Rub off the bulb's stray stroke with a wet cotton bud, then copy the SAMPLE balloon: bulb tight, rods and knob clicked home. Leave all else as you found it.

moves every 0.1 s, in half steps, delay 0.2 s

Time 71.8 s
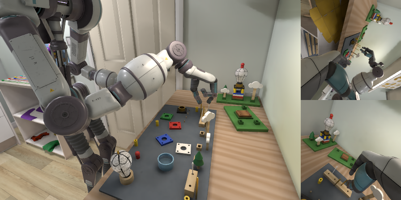C524 R557575408508600498597492478007t521538653i524578654m508554593e433557355 L476569466510438422441434545119t521514652i530370654m506370654e352552560

R500538502
R500532502498500500500e494502499
R500528502
R502522500
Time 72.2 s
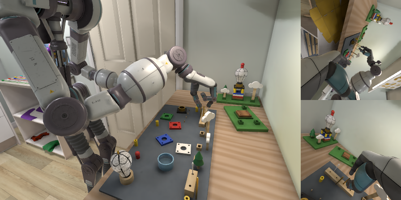C524 R557581408508600498597492478007t521538653i524579654m508554593e432558355 L476569466510438422441434545119t521514652i530370654m506370654e352552560

hold
R500504500
hold
hold
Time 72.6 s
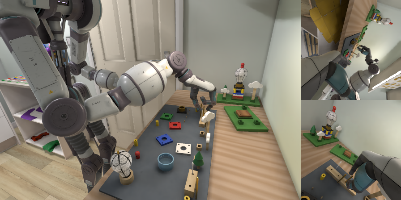C524 R557585408508600497597492478008t521538653i524579654m508554593e431558355 L476569466510438422441433545119t521514652i530370654m506370654e352552560

Rt500501500
Rt500504500i500497500
hold
Rt500504500i500497500
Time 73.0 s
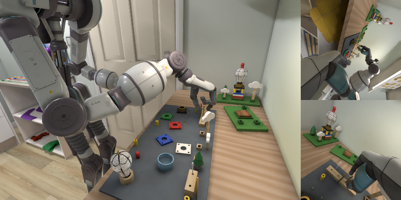C524 R557585408508600497597492478007t521539653i524579654m508554593e431558355 L476569466510438422441434545119t521514652i530370654m506370654e352552560

Rt500504500i500497500
Ri500497500
Rt500503500i500496500
Rt500504500i500496500
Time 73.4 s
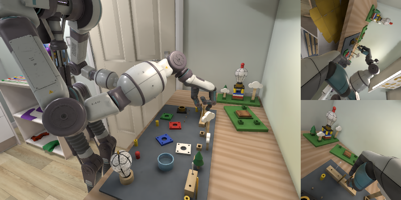C524 R557585408508600497597492478000t521544653i524575655m508554593e431558355 L476569466510438422441434545119t521514652i530370654m506370654e352552560

Ri500496500
Rt500504500i501496500
Rt500502500i500498500
Rt500502499i500498499m500500499
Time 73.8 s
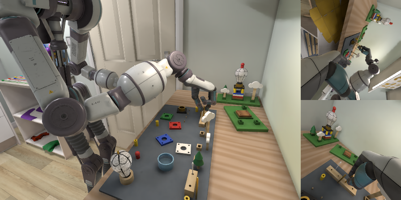C524 R557585408508600497597492478000t521547653i524570655m508554593e431558355 L476569466510438422441434545119t521514652i530370654m506370654e352552560

Rt501505498i501495498m500499496
hold
Rt501506498i501494498m500500496
Rm500500496
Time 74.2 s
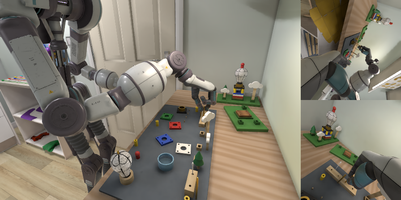C524 R557585408508600497597492478000t522548653i525569655m508554590e431558355 L476569466510438422441434545119t521514652i530370654m506370654e352552560

Rm500500496
Rm500500496
hold
R500496500m500500496
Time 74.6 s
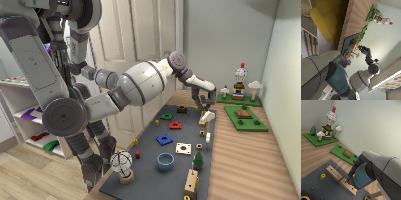C524 R557585408508600497597492478000t522549653i525569654m508554585e431558355 L476569466510438422441434545119t521514652i530370654m506370654e352552560

R500478500
R502458500
R520448499m500501498
R543452498
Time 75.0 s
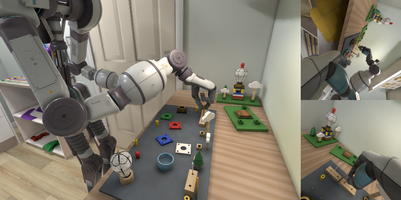C524 R557582408508600497597491478000t522549653i525569654m509554581e431558355 L476569466510438422441434545119t521514652i530370654m506370654e352552560

R569466495
R590480494500502500500
R602488494e573462528
R604488494m500501499e575458528
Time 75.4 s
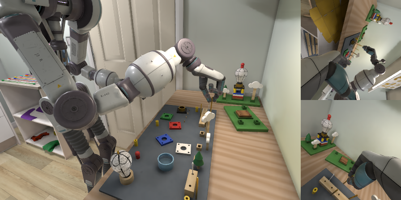C524 R567573407508600497597492478000t522549653i525569654m509555580e439554357 L476568466510438422441434545119t521514652i530370654m506370654e352552560

R602486494500502498500e570456532
R600488495e568456535
R602486496
R598492493
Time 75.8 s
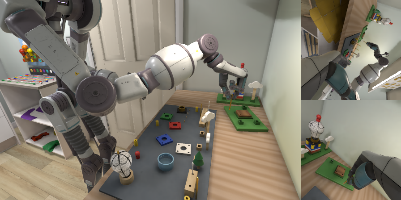C524 R588571406507600498597493476000t522549653i525569654m509556579e455546364 L476569466510438422441433545119t521514652i530370654m506370654e352552560

R577504494
R553518495501502496500
R525530497
R508528497
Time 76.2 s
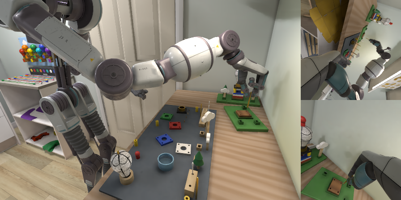C524 R606570405507600498597493476000t522549653i525569654m509556579e468535372 L476569466510438422441434546119t521514652i530370654m506370654e352552560

R502518500
hold
R500502500
hold
